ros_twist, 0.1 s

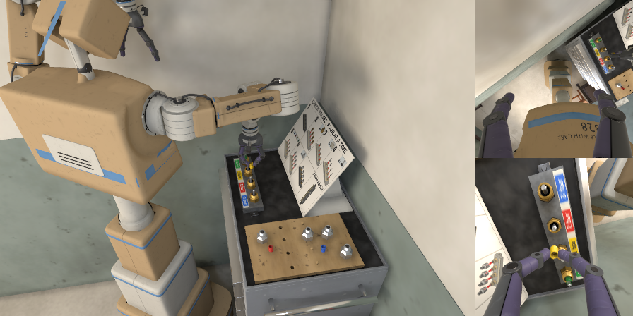R 349 -326 118, -1 0 -100, -26 97 0, 10, tips 0 -13 146, 0 14 146. L 296 61 534, 0 0 -100, 0 -100 0, 126, tips 0 75 146, 0 -74 147. Base. Camera -552 -729 941, 69 36 -63, 42 -91 -6

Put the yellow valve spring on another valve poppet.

right_twist: {linear: {x: 0.067, y: 0.067, z: -0.021}, angular: {x: 0.00, y: 0.00, z: 0.00}}
right_gripper: {position: 0.000}
right_thumb: {thumb_x: 0.000, thumb_y: 0.000, thumb_z: 0.000}
right_index: {index_x: 0.000, index_y: 0.000, index_z: 0.000}
left_twist: {linear: {x: 0.000, y: 0.000, z: 0.000}, angular: {x: 0.00, y: 0.00, z: 0.00}}
left_gripper: {position: 0.126}
left_thumb: {thumb_x: 0.000, thumb_y: 0.000, thumb_z: 0.000}
left_index: {index_x: 0.000, index_y: 0.000, index_z: 0.000}
cmd_vel: {linear: {x: 0.000, y: 0.000}, angular: {z: 0.00}}
